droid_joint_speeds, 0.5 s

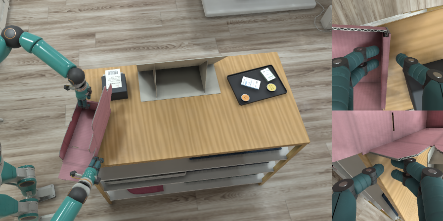R joints 86 71 -89 107 99 -13 -17, 539 -101 852, 36 69 -62, 33 53 78, 10, tips 0 -14 146, 12 13 146, -12 13 147. L joints 112 60 -100 89 102 -74 -66, 544 216 889, -1 6 -100, 44 90 6, 26, tips 0 22 146, 12 -21 147, -12 -21 147. Torso joints 440. Base. Camera 697 -610 2203, 14 45 -88, 96 -27 1

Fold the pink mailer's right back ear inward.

[0.01, 0.01, 0.00, 0.01, -0.01, 0.00, 0.01, 0.92, 0.000, 0.000, 0.000, 0.000, 0.000, 0.000, 0.000, 0.000, 0.000, 0.16, -0.17, 0.05, -0.12, 0.15, -0.12, 0.05, 0.80, 0.000, 0.000, 0.000, 0.000, 0.000, 0.000, 0.000, 0.000, 0.000, -0.002, 0.000, 0.000, 0.000]
